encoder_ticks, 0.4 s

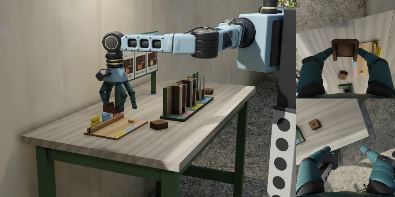R joints 82 104 -65 135 -84 88 -58, 352 -368 240, 25 0 -97, 1 -100 0, 69, tips 19 -43 131, 19 43 131, -19 92 115, -19 -92 115. L joints 98 114 -95 78 -93 92 -26, 216 693 143, -1 -2 -100, 99 17 -1, 51, tips 19 33 130, 19 -35 131, -19 -65 131, -19 65 131. Torso joints 706. Base. Camera -868 1554 498, 71 -66 -24, -68 -73 0
2976,3230,1309,3587,1089,3047,1389,69,19,-43,131,19,43,131,-19,92,115,-19,-92,115,3160,3341,962,2936,994,3098,1754,51,19,33,130,19,-35,131,-19,-65,131,-19,65,131,706,0,0,2048

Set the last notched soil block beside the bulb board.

2974,3231,1306,3589,1086,3044,1389,69,19,-43,131,19,44,131,-19,92,115,-19,-92,115,3150,3160,727,2728,1127,2886,1828,36,19,25,129,19,-23,129,-19,-65,131,-19,65,131,708,0,0,2048
